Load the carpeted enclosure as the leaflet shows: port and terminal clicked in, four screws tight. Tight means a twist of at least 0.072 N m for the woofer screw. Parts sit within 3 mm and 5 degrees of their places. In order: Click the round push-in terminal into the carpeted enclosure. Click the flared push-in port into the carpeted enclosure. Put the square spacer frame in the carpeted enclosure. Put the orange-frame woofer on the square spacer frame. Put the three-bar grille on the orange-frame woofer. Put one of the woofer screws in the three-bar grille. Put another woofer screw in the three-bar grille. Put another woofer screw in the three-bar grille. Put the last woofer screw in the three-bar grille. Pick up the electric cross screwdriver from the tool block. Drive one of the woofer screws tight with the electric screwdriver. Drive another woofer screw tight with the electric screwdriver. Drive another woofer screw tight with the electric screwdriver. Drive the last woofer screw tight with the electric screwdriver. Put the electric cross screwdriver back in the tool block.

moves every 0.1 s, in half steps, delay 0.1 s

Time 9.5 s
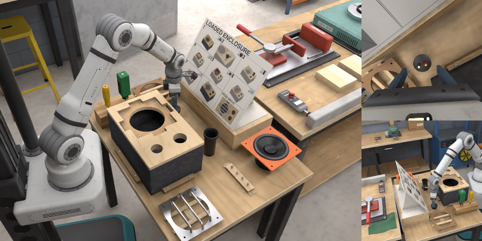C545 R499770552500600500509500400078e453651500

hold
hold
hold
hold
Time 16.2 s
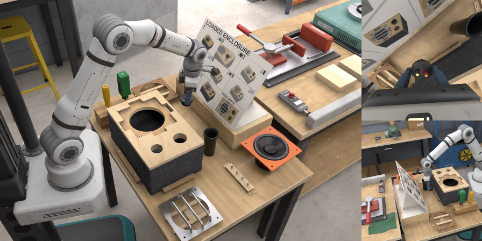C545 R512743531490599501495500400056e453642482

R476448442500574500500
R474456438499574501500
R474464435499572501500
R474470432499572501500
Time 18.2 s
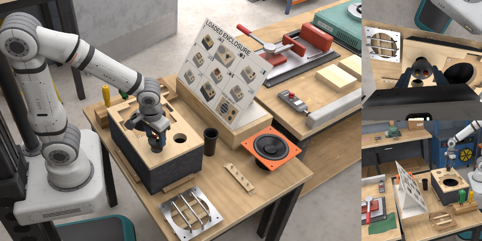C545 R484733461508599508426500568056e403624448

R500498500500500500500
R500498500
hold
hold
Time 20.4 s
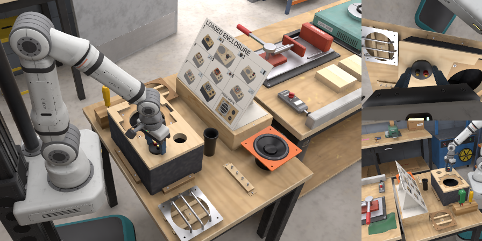C545 R484742461508599508426501568056e410624449

R500494500
hold
R500494500500500500500
hold
R500494500500500500514
hold
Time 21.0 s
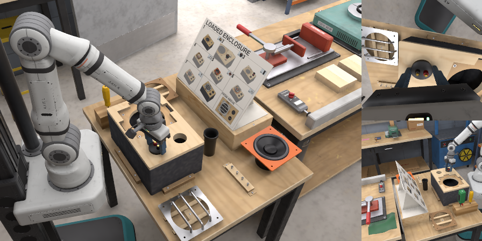C545 R484742461508599508426501568056e410624449

hold
hold
hold
hold
R500476500
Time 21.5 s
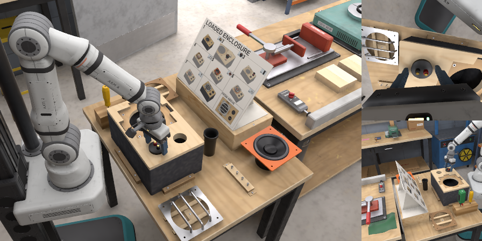C545 R485741461508599508426501568070e410624449

R501452501
R513440510
R530450521499500501460
R558472538497500503460
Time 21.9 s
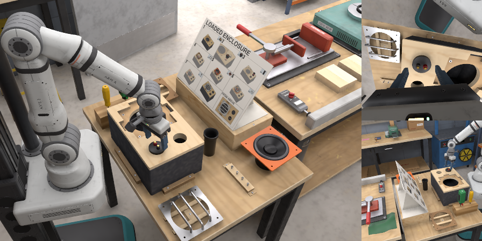C545 R485733461508599508426501568070e405624448

R578494549497500503460
R588510556499500504500
R589516558497500503460
R587520558497498503461
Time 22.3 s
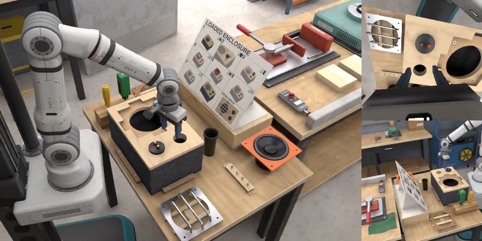C545 R499730471506600506426500568051e419625451

R587522558497498503500
R585528556497500503500
R587532555497500503500
R582540553497500503500
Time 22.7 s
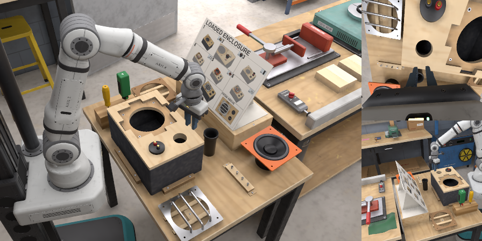C545 R517735482503600503426500567015e440630458

R575548549497500503500
R558558538
R540562525
R521550513499500499500
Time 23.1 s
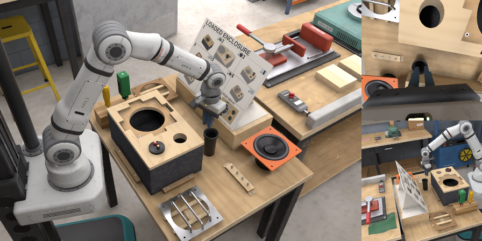C545 R533744493500600501426499567012e458639466

R509532506
R500514503
hold
R499500499
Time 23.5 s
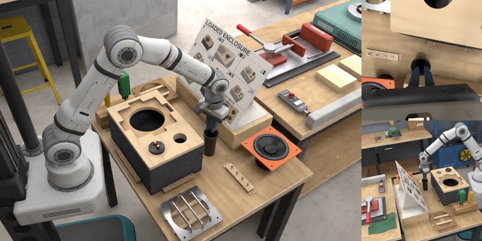C545 R536752494500600500426500567012e463643469

hold
hold
hold
R503508500
R506518497
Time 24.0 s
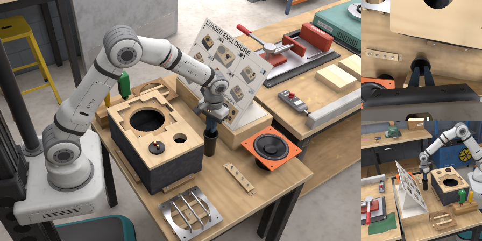C545 R536752494501600500426500567012e463643468

R506532497
R501538499
R500534500
R499524501
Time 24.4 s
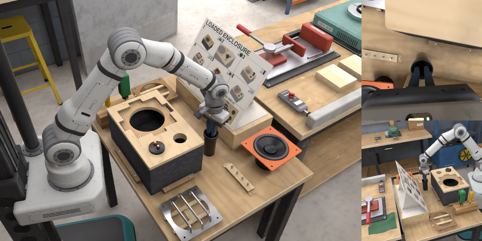C545 R537758494500600500426500567012e466646469

R500514500
hold
hold
hold
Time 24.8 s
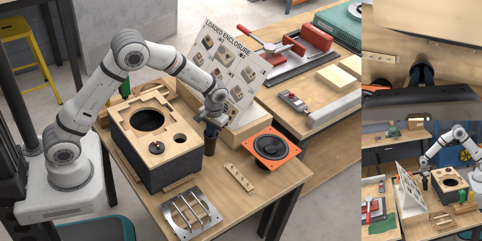C545 R537761494501600500426500567012e467647470

hold
R500500500500500500522
R500502500
hold
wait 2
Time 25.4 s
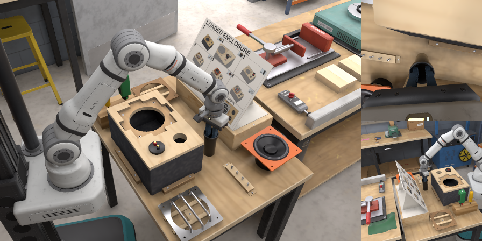C545 R537761494501600500426500567019e467647470

hold
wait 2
R499476499
R499446499
R499414499
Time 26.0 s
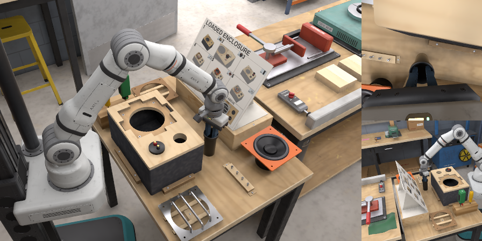C545 R537760494501600500426500567020e467646470

R496398499
R494390497
R490390493
R483392489
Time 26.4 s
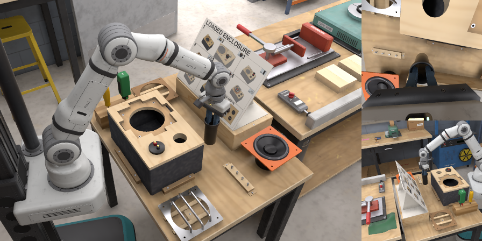C545 R536740494501600500426500567020e458640466

R476394485
R466402478
R456416470
R443438463
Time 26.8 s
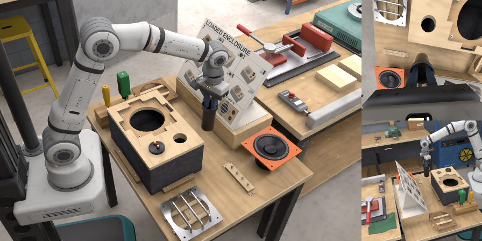C545 R531719490501600500426500567021e447633462

R432456458
R419476451
R413492448
R425516454
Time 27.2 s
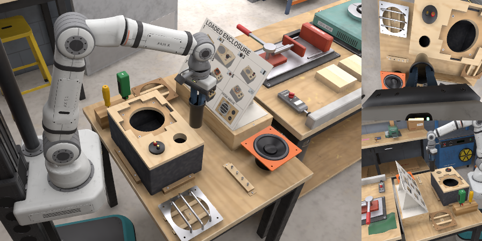C545 R517709482501600500426500567021e431627456

R443532463
R469536480
R489528492
R499516499
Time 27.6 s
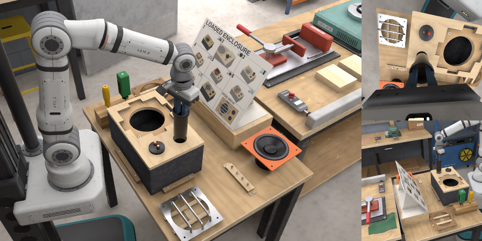C545 R505714474501600500426500567021e421625452

R501506501
hold
hold
hold
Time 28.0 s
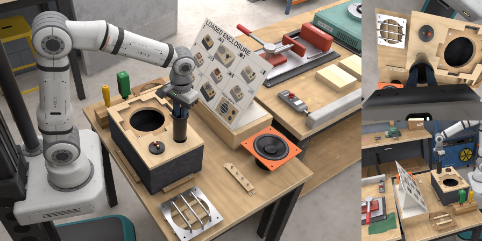C545 R505716474501600500426500567021e421625452

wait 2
R501508499
R503516500
R503524500
R501524501
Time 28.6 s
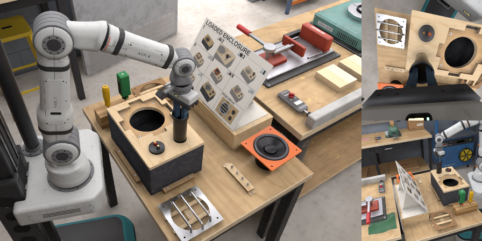C545 R505718474500600500426500567021e422625452

R500518500
hold
hold
hold
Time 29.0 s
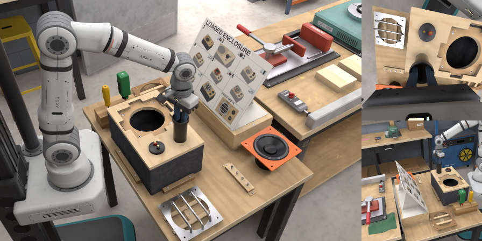C545 R505722474501600500426500567021e424625453

R500526500
R500556500
R499580501
R499586501
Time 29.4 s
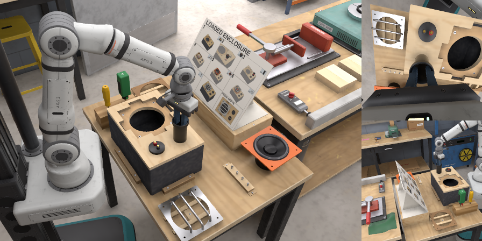C545 R505727474501600500426500567021e426626453

R499574501
R500558500
R500538500
R497528500
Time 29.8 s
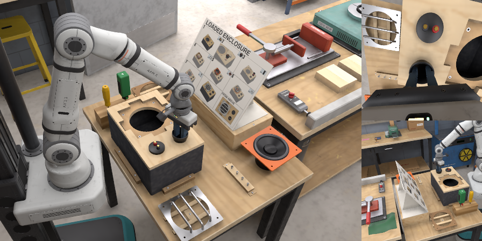C545 R505742474501600500426501567021e434628456

R497520500
R497520500
R499524501501500501500
R499526501
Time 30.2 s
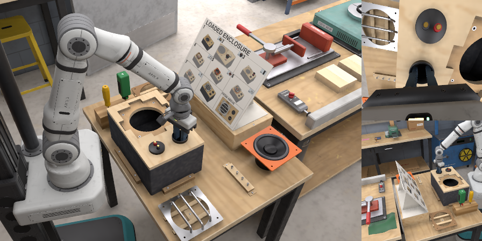C545 R505745474501600500426501567021e436628456

hold
hold
R499520501
R499510501
R499502501
